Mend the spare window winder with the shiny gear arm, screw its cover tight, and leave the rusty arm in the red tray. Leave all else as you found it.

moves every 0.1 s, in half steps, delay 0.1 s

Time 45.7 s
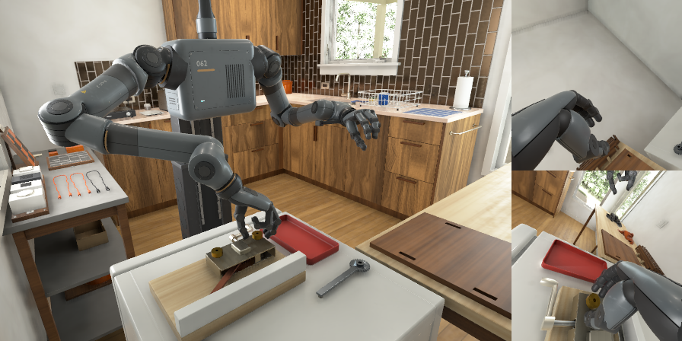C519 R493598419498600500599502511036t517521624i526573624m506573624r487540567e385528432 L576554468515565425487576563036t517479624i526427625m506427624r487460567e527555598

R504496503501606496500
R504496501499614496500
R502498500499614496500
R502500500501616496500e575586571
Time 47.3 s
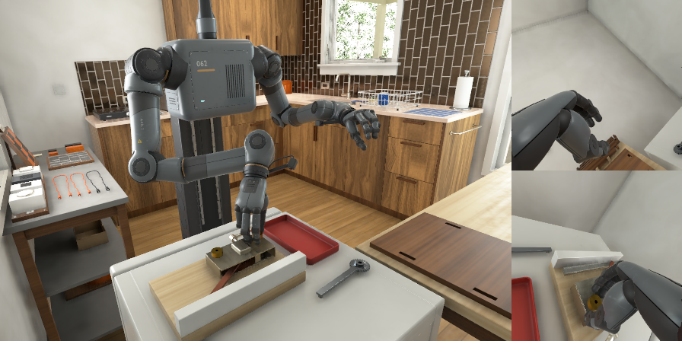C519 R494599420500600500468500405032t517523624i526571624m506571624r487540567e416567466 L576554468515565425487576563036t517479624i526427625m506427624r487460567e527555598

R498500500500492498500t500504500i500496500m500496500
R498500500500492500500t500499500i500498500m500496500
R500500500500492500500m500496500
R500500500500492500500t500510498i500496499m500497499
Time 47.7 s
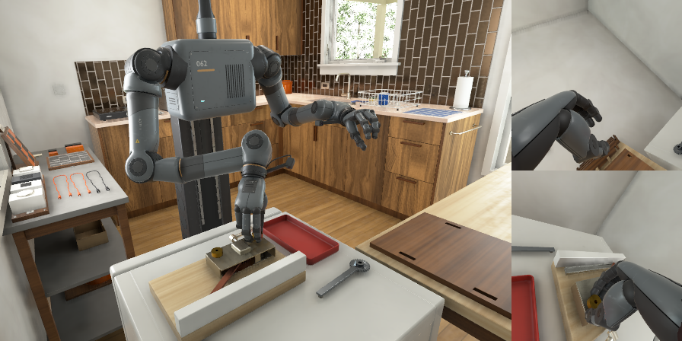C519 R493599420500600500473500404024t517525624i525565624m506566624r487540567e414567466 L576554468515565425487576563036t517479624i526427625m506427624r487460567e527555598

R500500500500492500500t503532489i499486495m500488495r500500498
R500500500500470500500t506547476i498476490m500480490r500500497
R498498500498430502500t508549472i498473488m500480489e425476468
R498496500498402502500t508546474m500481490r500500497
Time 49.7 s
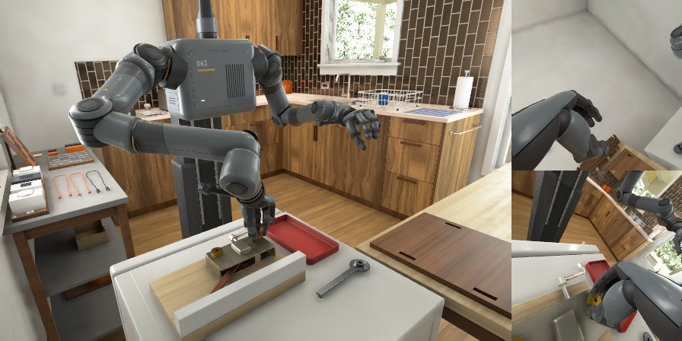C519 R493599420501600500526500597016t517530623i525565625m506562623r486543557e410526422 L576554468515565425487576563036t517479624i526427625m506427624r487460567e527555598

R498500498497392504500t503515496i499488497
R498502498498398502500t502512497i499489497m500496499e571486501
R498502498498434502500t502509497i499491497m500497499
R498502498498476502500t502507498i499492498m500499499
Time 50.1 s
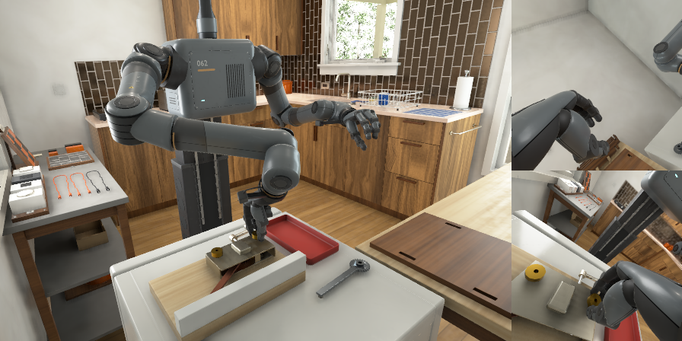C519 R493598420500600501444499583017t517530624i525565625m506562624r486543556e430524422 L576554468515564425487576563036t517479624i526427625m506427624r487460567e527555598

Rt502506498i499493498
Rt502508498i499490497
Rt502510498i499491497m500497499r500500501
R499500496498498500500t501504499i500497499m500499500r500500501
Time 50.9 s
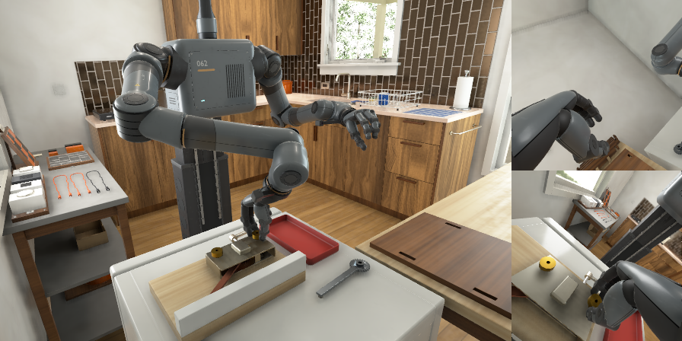C519 R493598420499600500437499577021t516528623i525566625m506564624r486543556e431524422 L576554468515564425487576563036t517479624i526427625m506427624r487460567e527555598

R498496500500586498500t500495500i501506500m500505500r500500501
R498496500502610498500t500494500i501507500m500508500r500499505
R498496500502614498500i500505500m500508500r500498508e410504500
R500498500503614496500m500504500r500498507
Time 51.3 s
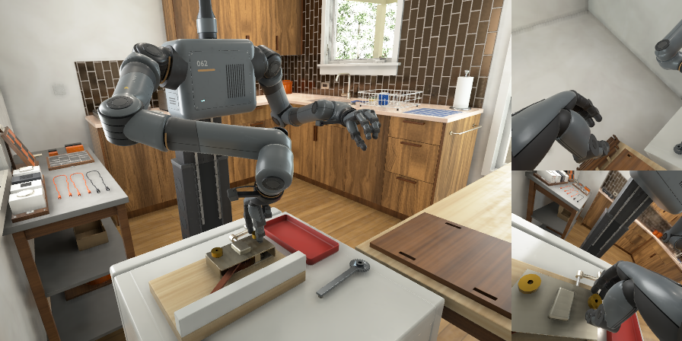C519 R493598419499600500481500598031t516523623i526572625m506570624r486542557e421526422 L576554468515565425487576563036t517479624i526427625m506427624r487460567e527555598

R502498500503616496500r500499505
R500496502503616496500r500499504
R500496502503614496500e402484520
R500496502503608496500
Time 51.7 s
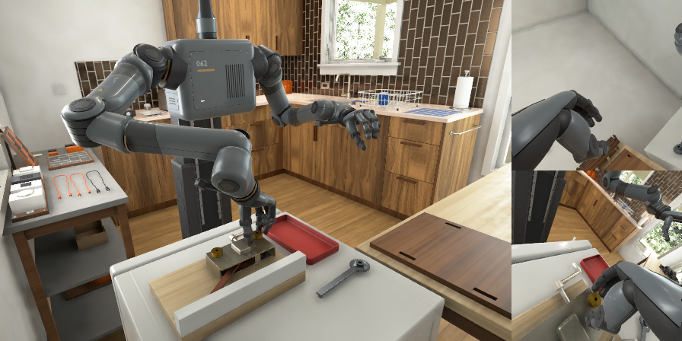C519 R493598419499600499560501580036t516521623i526574625m506574624r487540565e400525424 L576554468515565425487576563036t517479624i526427625m506427624r487460567e527555598

R501496506503602495500e426516540
R504496509503598495500e436560562
R503496507503598495500e454580572
R503496505501602496500
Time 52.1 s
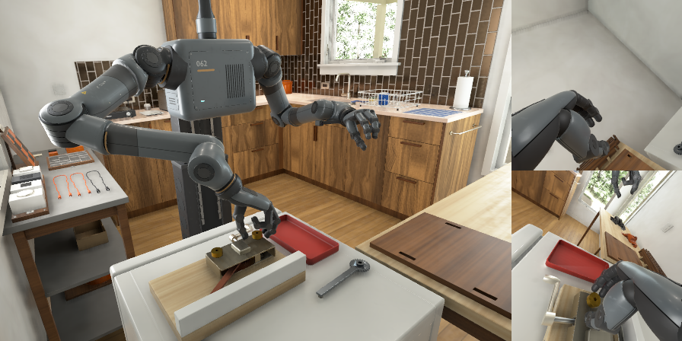C519 R492598420498600500600502508036t516521623i526574625m506574624r487540567e383533436 L576554468515565425487576563036t517479624i526427625m506427624r487460567e527555598

R504496503501608496500
R504496503501612496500
R504498501499614496500
R504500499499614496500
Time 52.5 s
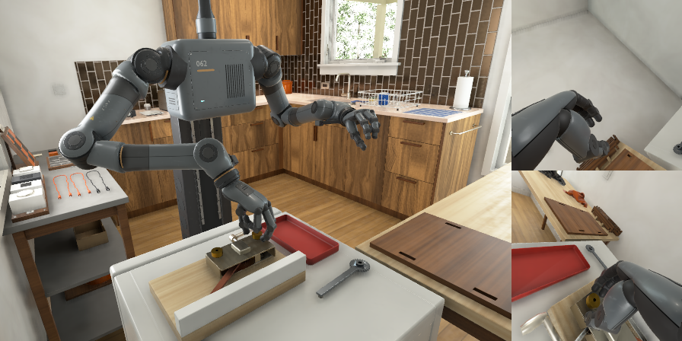C519 R493598420499600501575502434036t516521623i526574625m506574624r487540567e388554454 L575554468515565425487576563036t517479624i526427625m506427624r487460567e527555598

R502502498501614496500e591570562
R502502498500614498500
R502502498500614498500
R502502500500598498500e602524538
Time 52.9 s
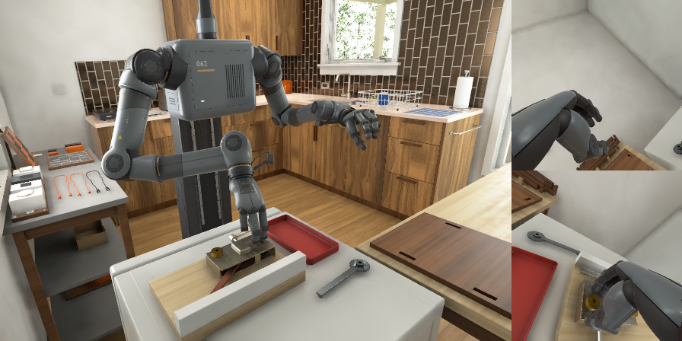C519 R493598420500600501512501401036t516521623i526574625m506574624r487540567e403565463 L575554468515565425487576563036t517479624i526427625m506427624r487460567e527555598

R502502502498554500500
Ri500499500m500499501
hold
R498500498
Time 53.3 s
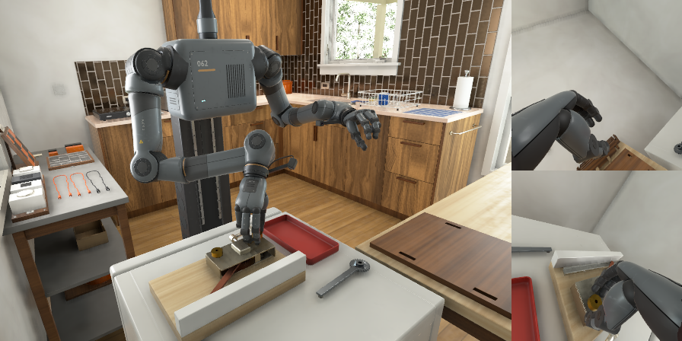C519 R493599420499600500467500405036t516521623i526574625m506574624r487540567e416568468 L576554468515564425487576563036t517479624i526427625m506427624r487460567e527555598

Rt500504500i499495500m500497500
R500500500500496498500t500510500i499494500m500495500
R500500500500494498500t500504500i499493500m500495500
R500500500500492500500t500504500i499494500m500495500
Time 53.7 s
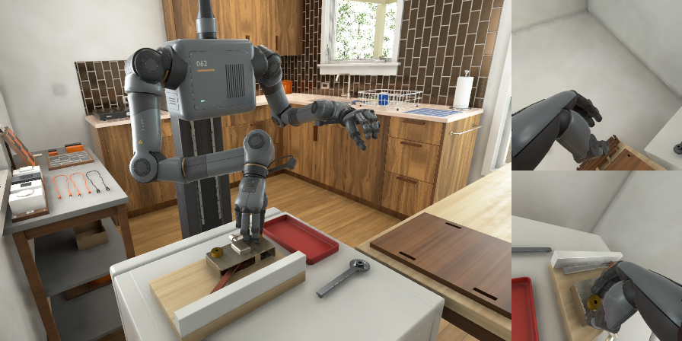C519 R493599420500600500469500405029t516524623i526569625m506570625r487540567e416568468 L576554468515565425487576563036t517479624i526427625m506427624r487460567e527555598

R500500498500492500500t501498500m500495500
R500500498500492500500t501510497i500495498m500496498r500500499
R500500500500492500500t503528491i499488495m500489495r500500497
R500500500500492500500t505542481i498481492m500484491
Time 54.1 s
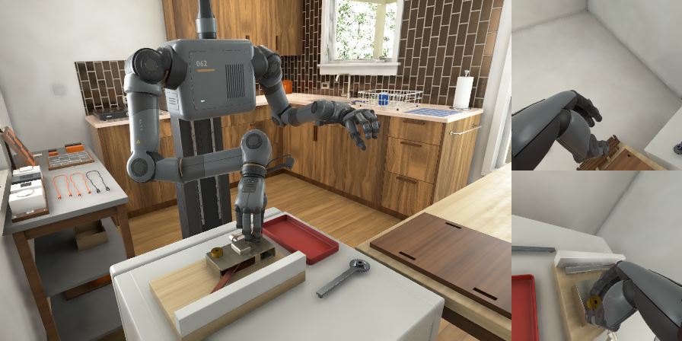C519 R493599420500600500474500403022t517525624i525563625m506564624r487540567e414568468 L576554468515565425487576563036t517479624i526427625m506427624r487460567e527555598

R498498498500478500500t507546475i498476489m500481490r500500497
R498498498500440500500t508546474i498475489r500500497
R498496498498406500500t508543476i498476489m500483491r500500497e403466457
R498496498498392500500t508540479i498478490m500485492r500500497
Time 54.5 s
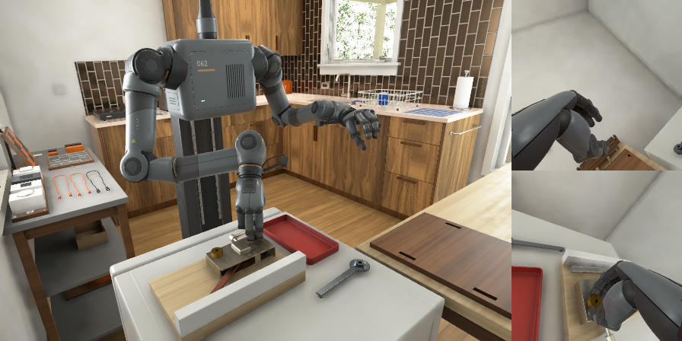C519 R493599420500600500496500400015t515530622i525563624m506561622r487540563e407566466 L576554468515564425487576563036t517479624i526427625m506427624r487460567e527555598

R498496500498390502500t508534484i499482493m500488494r500500497
R498494500498392502500t507527489i499485495m500491496
R500494500498394500500t505519494i499488497m500494498r500501497
R500494500500392500500t503514495i499490497m500496498
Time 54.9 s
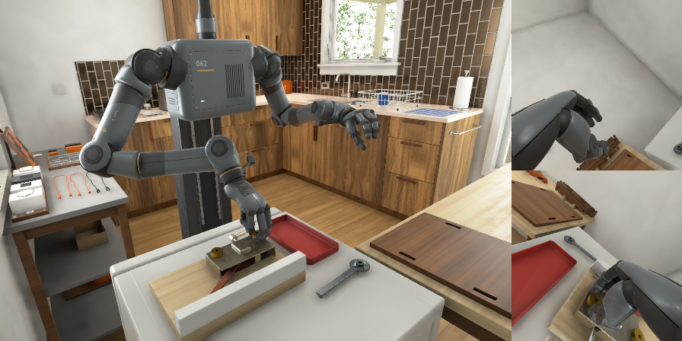C519 R493599420499600500569501427016t516531622i525565624m506562622r487540559e387555454 L575554468515565425487576563036t517479624i526427625m506427624r487460567e527555598

R500494500500394500500t502512497i499491498m500497499
R500496500500400500500t502511497i499488496r500501499
R500496498500404500500t503517494i499485495m500494497r500502499
R498496498500408500500t503524491i499482494m500490496
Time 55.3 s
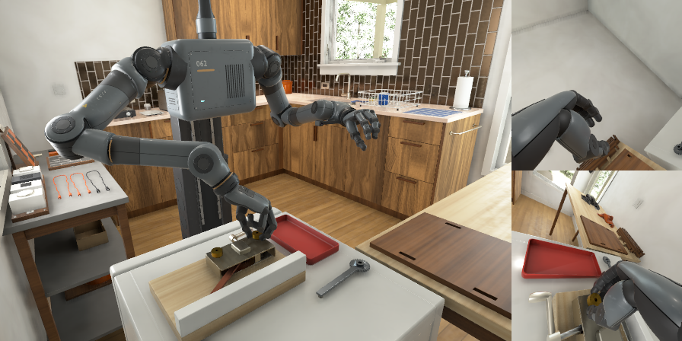C519 R493599420499600500600501505017t517530623i525565625m506563623r487541557e385530433 L576554468515565425487576563036t517479624i526427625m506427624r487460567e527555598

R498496498500408502500t504530488i498480493m500488495
R498496498500402502500t504533485i498478491m500487494
R498498498500394502500t504532486
R498498498500394502500i498476491m500486494
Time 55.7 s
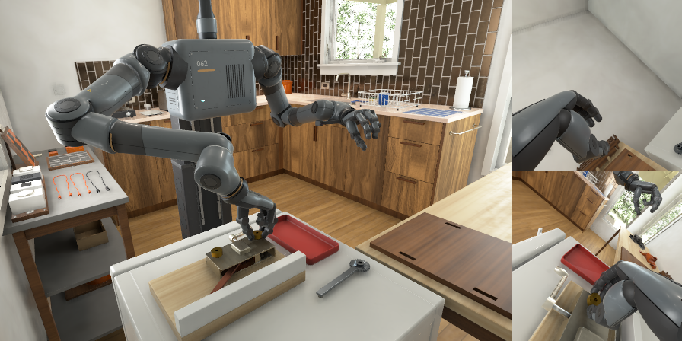C519 R493599420499600500578501562016t517531623i525565625m506562623r486543556e394526426 L576554468515565425487576563036t517479624i526427625m506427624r487460567e527555598

R500498500498392502500t504529488i498480493m500487494
R498498500498392502500t504526490i498482494m500489495
R498500498498392502500t504522492i499484495m500491496
R498500498497392504500t503518494i499486496m500493497
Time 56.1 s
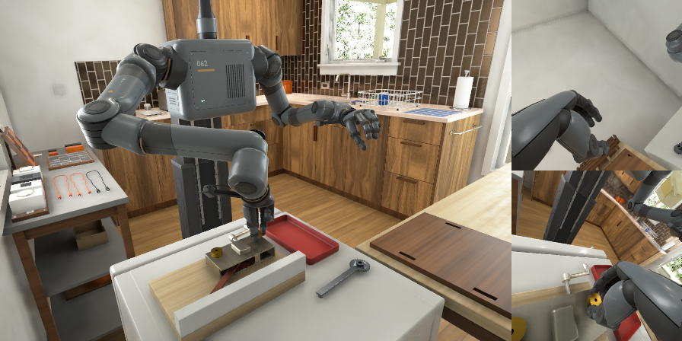C519 R493599420501600500500500600016t516531623i525565625m506561623r486543556e419527422 L576554468515565425487576563036t517479624i526427625m506427624r487460567e527555598

R498500500497394504500t503515496i499488497m500494498
R498500498498424502500t502514496m500495498
Rt502514497m500496499
R496500497498494500500t502512497
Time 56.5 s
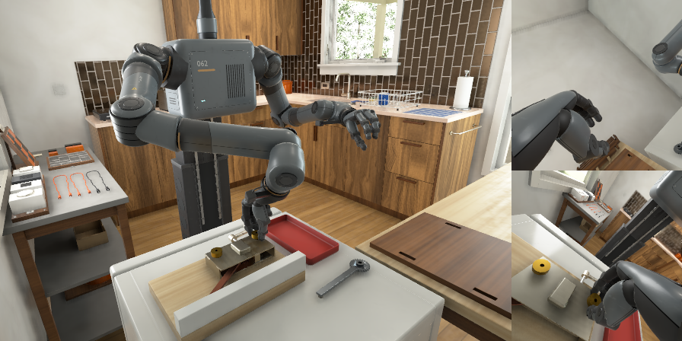C519 R493598420500600501442500582017t517530623i525565625m506562623r486543556e429526423 L576554468515564425487576563036t517479624i526427625m506427624r487460567e527555598

hold
R499502496t502511497i499491498m500497499
R499502496500500500500t501505499i500496499m500499499
R499500496500496500500t500499500i500501500m500501500
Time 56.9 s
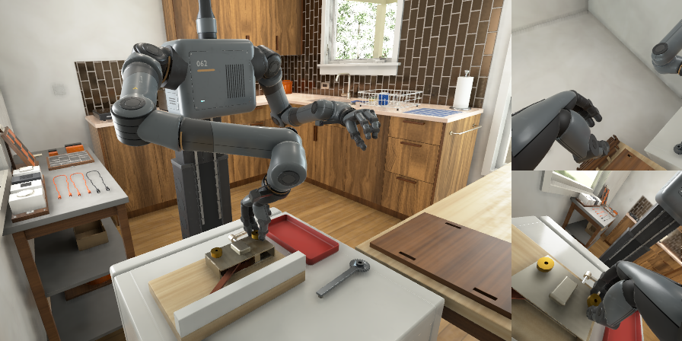C519 R493598420500600500439500580017t516529624i525565625m506562623r486543556e430526423 L576554468515564425487576563036t517479624i526427625m506427624r487460567e527555598

R498500498500494500500
R498498498498494500500t500498500i500501500m500501500
R498496498500528500500t500498500i500502500m500502500e485494495
R498496498500578498500t500496500i500504500m500504500
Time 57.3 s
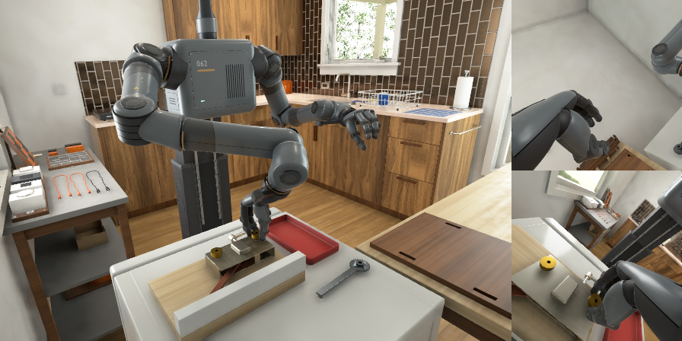C519 R493598420500600500437500578022t516527624i525567625m506564624r486543556e429525422 L576554468515565425487576563036t517479624i526427625m506427624r487460567e527555598

R500496498500608498500t501493500i501507500m500509500r500498504
R498498500502614498500i501505500m500509500r500499505
R498498500503616496500m500507500r500499505e403504506
R500498502503616496500m500501501r500499506
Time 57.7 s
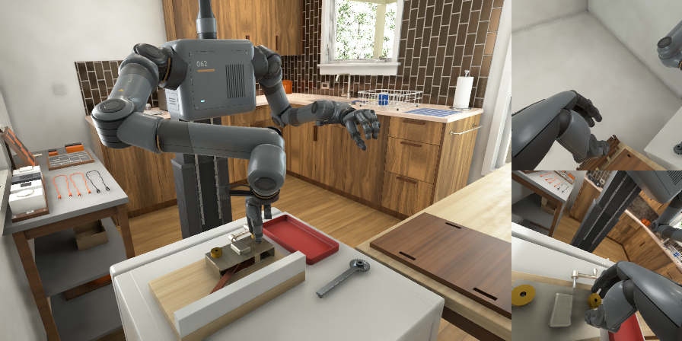C519 R493598419499600499508501600036t517521624i526573625m506574624r487541560e412527423 L575554468515565425487576563036t517479624i526427625m506427624r487460567e527555598

R502496502503614496500r500499505
R500496502503614496500r500499504
R500496502503612495500m500499500r500500502
R501498504503604495500e423508537
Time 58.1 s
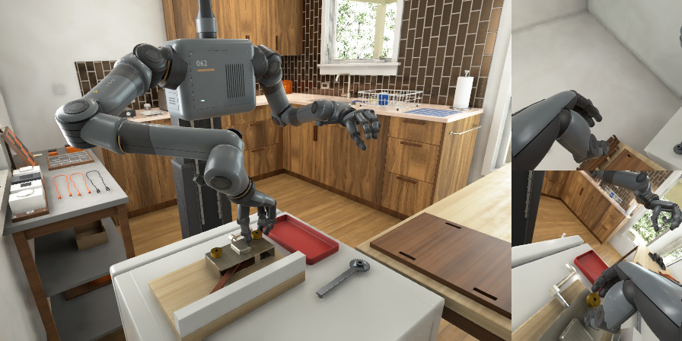C519 R492598419498600499572502569037t517520624i526573625m506574625r487540565e396526426 L576554468515565425487576563036t517479624i526427625m506427624r487460567e527555598

R503496507503598495500r500500501e439532547
R503496507503596495500
R504496509503596495500
R505496507501602496500
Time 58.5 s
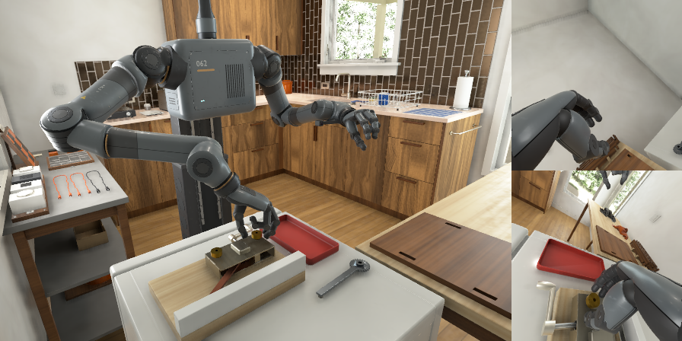C519 R492598419498600500600502502036t517520624i526573625m506573625r487540567e383532435 L575554468515565425487576563036t517479624i526427625m506427624r487460567e527555598

R504498503501608496500
R502498500501614496500
R502500500501616496500
R504502501501614496500
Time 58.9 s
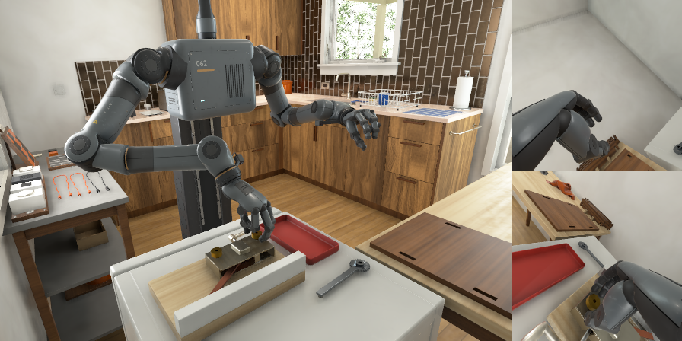C519 R493598420499600501572501431036t517520624i526573625m506573625r487540567e386552452 L575553468515565425487576563036t517479624i526427625m506427624r487460567e527555598

R504504499500614498500e603562556
R502504498500614498500
R502504500500608498500
R502502502500568500500
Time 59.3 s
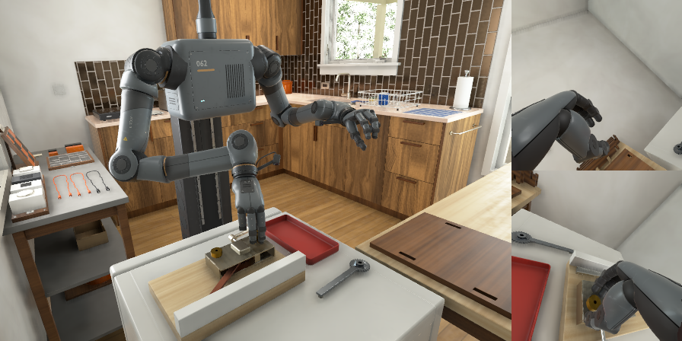C519 R493598420500600501496501400036t517520624i526573625m506573625r487540567e407566465 L576554468515565425487576563036t517479624i526427625m506427624r487460567e527555598

hold
hold
hold
hold
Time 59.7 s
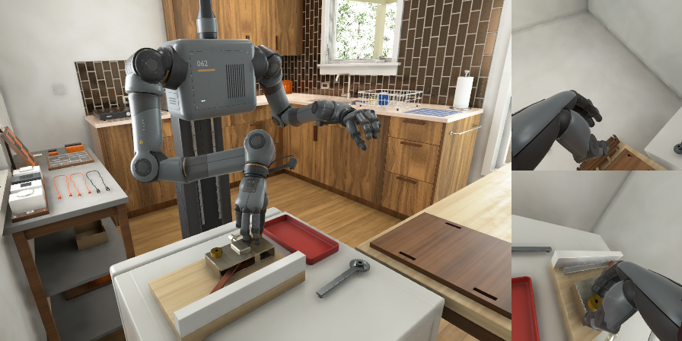C519 R493598420499600500467500405036t517520624i526573625m506573625r487540567e417568469 L576554468515565425487576563036t517479624i526427625m506427624r487460567e527555598

hold
R502500498500498500500t500506500i499493500m500495500e493498492
R500500498500494500500t500510500
R498500500500492498500t500505500i499493500m500495500
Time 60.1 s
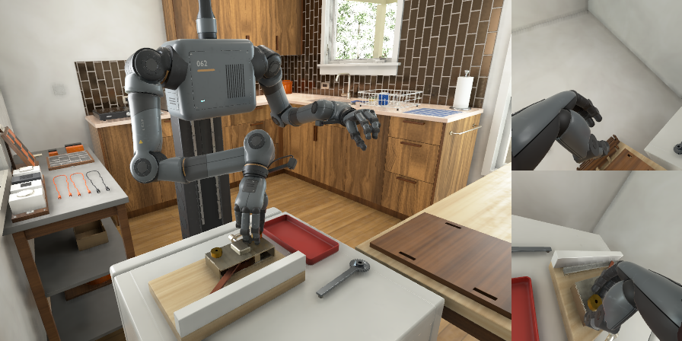C519 R493599420499600500468500405035t517521624i526572625m506572625r487540567e416568468 L576554468515565425487576563036t517479624i526427625m506427624r487460567e527555598

R498500502500492498500t500504500i500495499m500495500
R500500500498492500500t500501499i500497499m500499499
R500500498500492500500t501514496i499492497m500494497r500500499
R500500498500492500500t503533487i499484494m500486493r500500497
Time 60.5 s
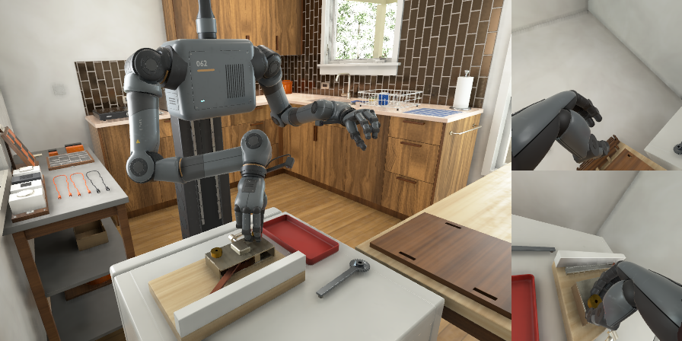C519 R493599420500600500474500403023t517526624i525565625m506566625r487540567e414568467 L576554468515564425487576563036t517479624i526427625m506427624r487460567e527555598

R500498500500486500500t506545477i498477490m500480490
R498496498498452500500t507547474i498475490m500481491r500500497
R496496497498414502500t508547472i498474488m500480490r500500497e408470460
R494496499498396502500t507544475i498477490r500500497
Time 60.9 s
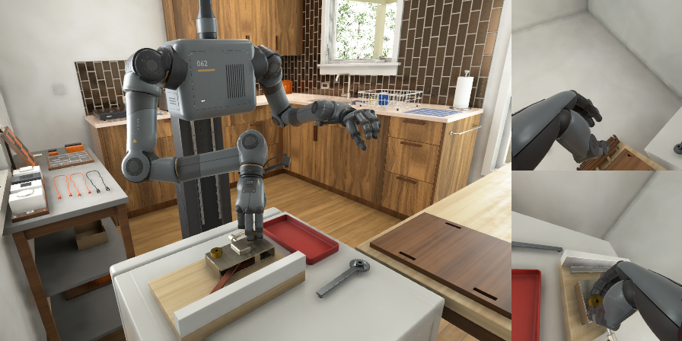C519 R494599420500600500501500400016t516530623i525561624m506563623r487540563e403565463 L576554468515564425487576563036t517479624i526427625m506427624r487460567e527555598

R494496499498392500500t506540479i498480491m500482491r500500497
R496494497498392500500t505534485i499483494m500486494r500500497
R496494497498392502500t504527489i499487495m500489495e430414426
R496494497498392500500t503520493i499490497m500493497r500501497
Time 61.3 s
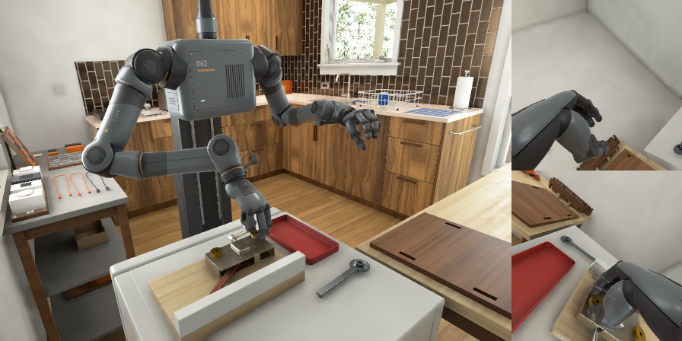C519 R493599420499600500572500430016t517530623i525562624m506564623r487540560e385551451 L576554468515564425487576563036t517479624i526427625m506427624r487460567e527555598

R499494496500392500500t501512496i500494498m500496498
R499494494500400500500t501509498i500495499m500497499
R499496494498406500500t501512497i499493498m500495498r500501499e523412427
R500496492498408500500t501519494i499489497m500491497r500502499
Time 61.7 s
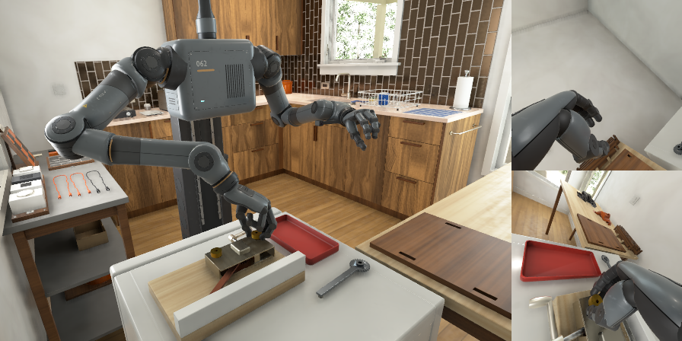C519 R493599420499600500600501492018t518530623i525563624m506565623r487541557e382534437 L575554468515565425487576563036t517479624i526427625m506427624r487460567e527555598

R500496492498408502500t502528489i499484494m500487495
R502496492498404502500t502530487i499483493m500486494e566492467
R502498492500398502500t502531487i498481493m500484493
R503498495500394502500
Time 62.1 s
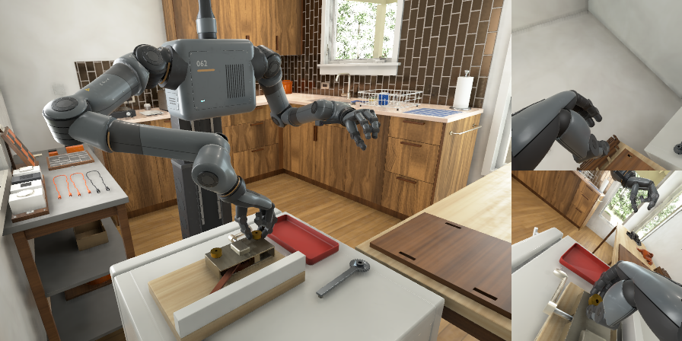C519 R492599420499600499576501565016t518531623i525563624m506564623r486543556e397526426 L576553468515564425487576563036t517479624i526427625m506427624r487460567e527555598

R503498495500394502500t502529488
R505498497500390502500t502527490i499484495m500486495
R504500499498392502500t501523492i499487496m500489496
R504500499498392502500t501520494i499489497m500491497
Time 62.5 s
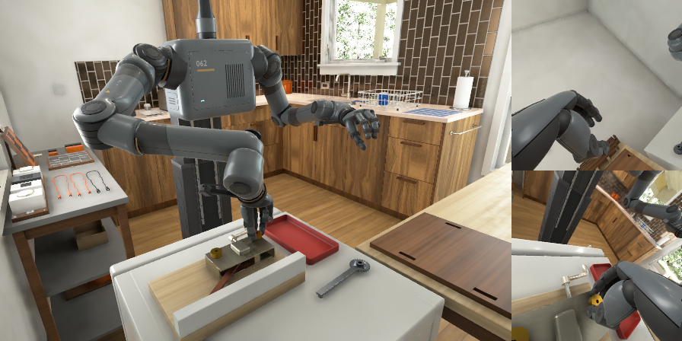C519 R492598419500600500506500600016t517530623i525562624m506564624r486543556e417527422 L575554468515565425487576563036t517479624i526427625m506427624r487460567e527555598

R504500501498392502500t501516495i499491497m500493497e584486497
R504500501498410502500t500512497i500493498m500495498
R504500501500454502500t500509498i500495499m500496499
R504500503500486502500
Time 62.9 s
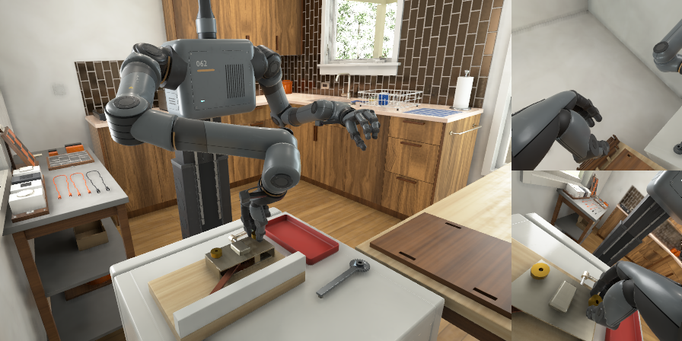C519 R492598419500600500442500582017t517529624i525563625m506564623r486543556e429525422 L576554468515565425487576563036t517479624i526427625m506427624r487460567e527555598

Rt500512497i500493498m500494498
Rt500511497m500495498
R504500503500498500500t500506499i500496499m500497499
R504500503500494500500t500501500i500500501m500500501
